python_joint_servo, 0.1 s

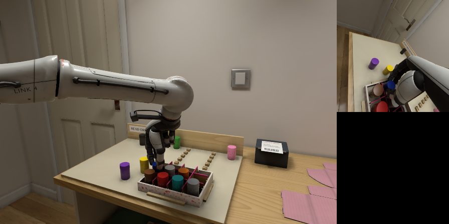R joints 33 5 96 12 88 -112, 547 -147 82, 0 1 -100, 71 71 1, 25, tips 21 42 176, 34 87 178, 8 88 178, -14 60 80, -31 59 72. Torso joints 243. Base. Camera -26 -471 410, 88 42 -22, 43 -90 -2
arm.servo_j([0.567, 0.090, 1.672, 0.218, 1.533, -1.962])
arm.gripper.move(0.025)
arm.move_thumb(0.021, 0.042, 0.176)
arm.move_index(0.034, 0.087, 0.178)
arm.move_middle(0.008, 0.088, 0.178)
arm.move_ring(-0.014, 0.060, 0.080)
arm.move_little(-0.031, 0.059, 0.072)
torso.move(0.243)
base.move(0.000, 0.000, 0.000)

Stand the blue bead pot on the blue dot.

arm.servo_j([0.566, 0.088, 1.688, 0.228, 1.514, -1.965])
arm.gripper.move(0.010)
arm.move_thumb(0.024, 0.075, 0.165)
arm.move_index(0.031, 0.070, 0.172)
arm.move_middle(0.008, 0.071, 0.171)
arm.move_ring(-0.014, 0.061, 0.080)
arm.move_little(-0.030, 0.059, 0.072)
